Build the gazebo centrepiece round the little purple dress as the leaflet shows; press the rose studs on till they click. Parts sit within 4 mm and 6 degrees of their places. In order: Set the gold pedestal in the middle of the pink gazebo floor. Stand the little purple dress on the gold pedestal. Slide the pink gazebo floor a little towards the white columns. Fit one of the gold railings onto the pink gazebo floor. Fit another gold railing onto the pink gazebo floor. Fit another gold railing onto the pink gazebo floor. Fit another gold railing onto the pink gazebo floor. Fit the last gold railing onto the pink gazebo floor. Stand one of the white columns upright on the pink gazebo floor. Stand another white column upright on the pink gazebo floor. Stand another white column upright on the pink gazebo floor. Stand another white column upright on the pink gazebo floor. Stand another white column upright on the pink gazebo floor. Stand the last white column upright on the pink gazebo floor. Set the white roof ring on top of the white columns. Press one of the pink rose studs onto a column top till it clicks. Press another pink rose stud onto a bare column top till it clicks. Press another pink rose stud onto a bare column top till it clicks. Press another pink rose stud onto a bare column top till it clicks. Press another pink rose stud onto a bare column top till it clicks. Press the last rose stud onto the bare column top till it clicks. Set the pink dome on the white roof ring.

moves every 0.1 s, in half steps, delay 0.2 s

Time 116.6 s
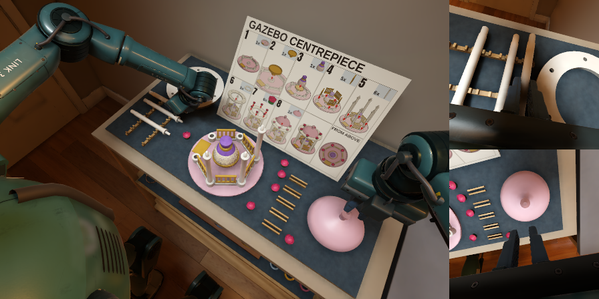C558 R570618289501600501583500444017e568561214 L460651388449577537558499582012e425569361

L548446475472508451500
L568442469469508451500
L582442466469510451500
L589442461469510451500
L592442459468510452500
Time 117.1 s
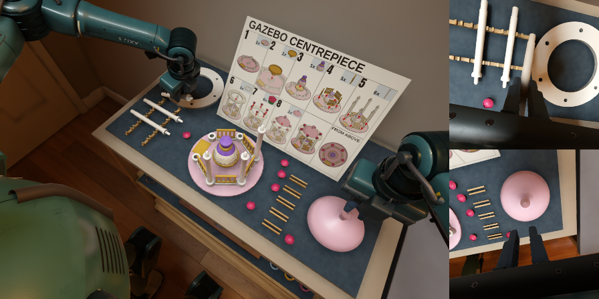C558 R570618289501600501583500444017e568561214 L474636381489598516562494578012e408562365

L593440461466510453500
L594440458466512453500
L593440456466514453500e510518501
L591446453466514453500
L587466446466512453500
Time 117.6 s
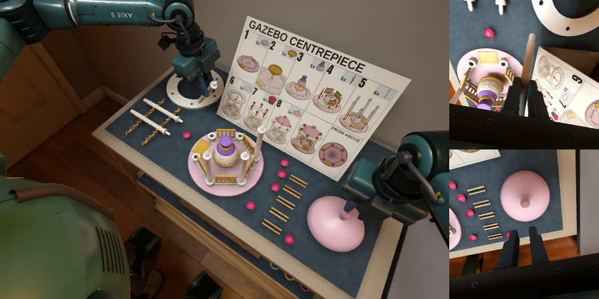C558 R570618289501600501583500444017e568561214 L499620370531594484567490574012e408565365

L576490441466512457500
L551524442474510466500
L527548453484506477500
L509550469491504489500
L502538485
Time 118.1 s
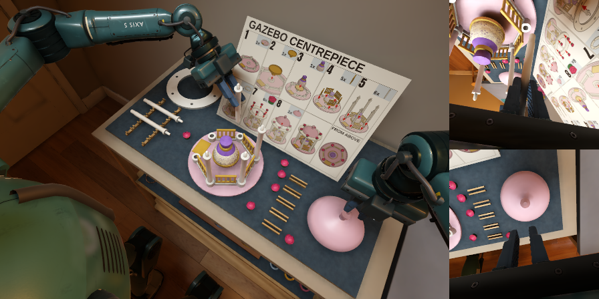C558 R570618289501600501583500444017e568561214 L515621356556572459570486570012e410579365

L501522494
L500510500500500500500
hold
hold
hold
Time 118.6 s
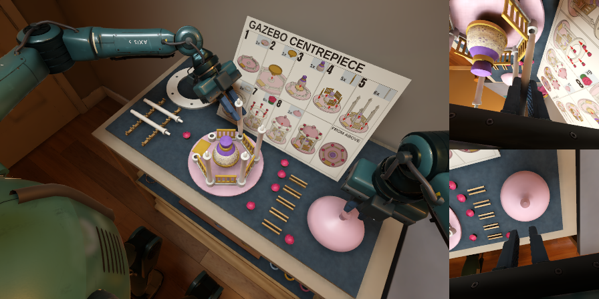C558 R570618289501600501583500444017e568561214 L515626354557570457570486570012e410583365

L500500500
L500504500
L500506500
L500508500
L500508500
L500510500
L499510498
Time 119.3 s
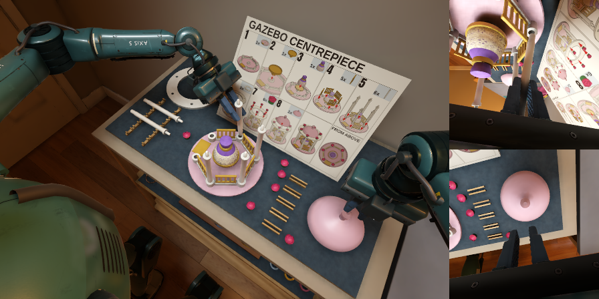C558 R570618289501600501583500444017e568561214 L515627354557570457570486570012e410584365

L495506496
L494502494
L495502496
L496504498498500501500
L499506498496500505500
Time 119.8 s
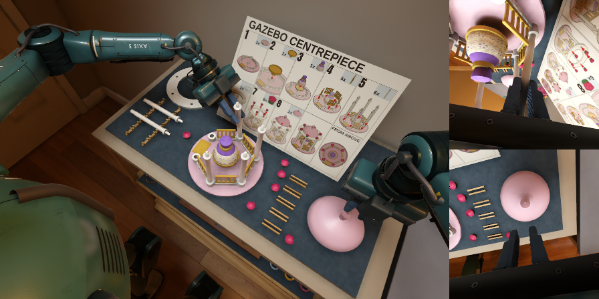C558 R570618289501600501583500444017e568561214 L515629353557570458570485570012e409584365

L501506502494500506500
L504506502493502507500
L505508504493502507500
L506508506493500507500
L506508506493500507500
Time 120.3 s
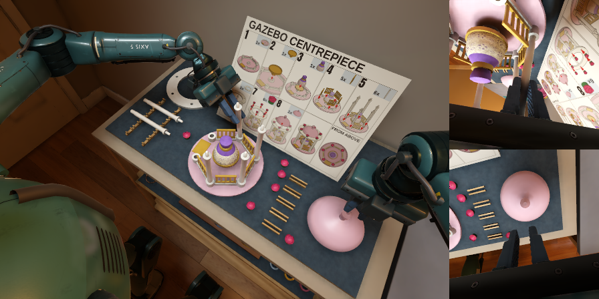C558 R570618289501600501583500444017e568561214 L515630354555570455571489570012e412585364

L505506504494500506500
L505508504496500505500
L505508504496500505500
L503508505496500505500
L502506503496498505500
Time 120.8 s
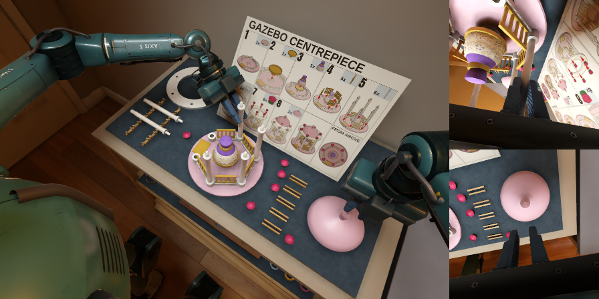C558 R570618289501600501583500444017e568561214 L517632355551571451571497570012e417586363

hold
L501502502500500500500
hold
hold
L500500500500500500510
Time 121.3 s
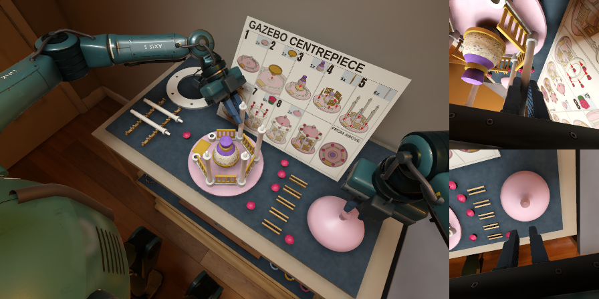C558 R570618289501600501583500444017e568561214 L517633356550571450571500571012e418586363

L500500500500500500513
hold
hold
hold
hold
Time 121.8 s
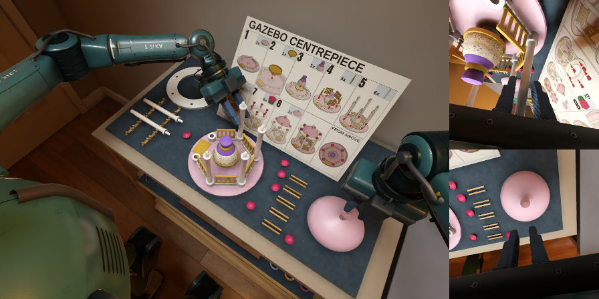C558 R570618289501600501583500444017e568561214 L517633356550571450571500571025e418586363

L490484511
L473474521505500504500
L452486530517496516500
L439508531527494528500
L430522532533494538500e476442508
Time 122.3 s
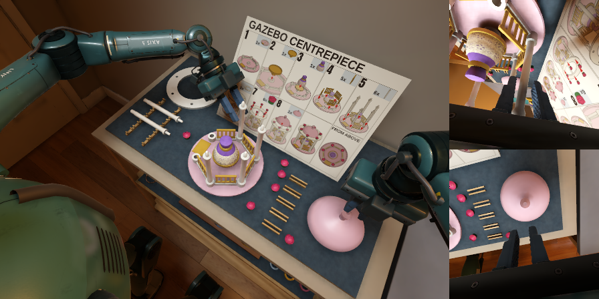C558 R570618289501600501583500444017e568561214 L513630359548573452571500571025e414582364

L425528530538494542497
L423530531540494546497
L420530531538492547500
L422528530538492547500
L422528530538492547500
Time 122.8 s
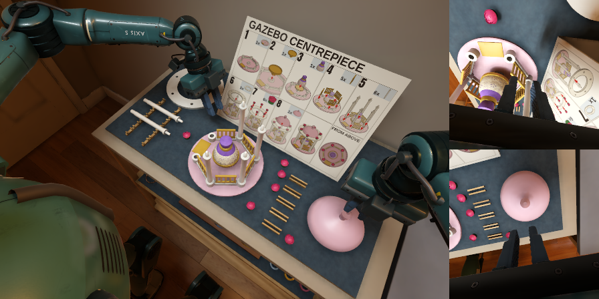C558 R570618289501600501583500444017e568561214 L494636367520596482566500575022e411569365

L422526530537494548500
L422522530537494548500
L422520530537492548500
L423520527534492547497
L430518524529494543500
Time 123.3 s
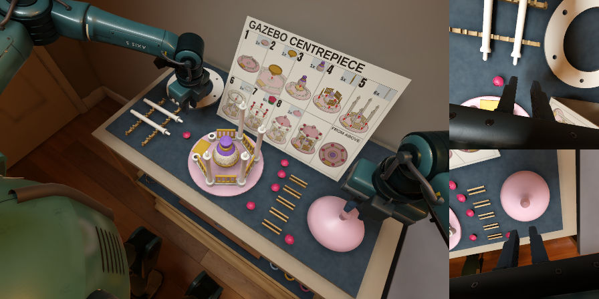C558 R570618289501600501583500444017e568561214 L474643375478596517561500579022e416563364

L442516520525494536500e534502491
L457518515519496526500
L473518510512498516500
L487514506505498508500
L497506502
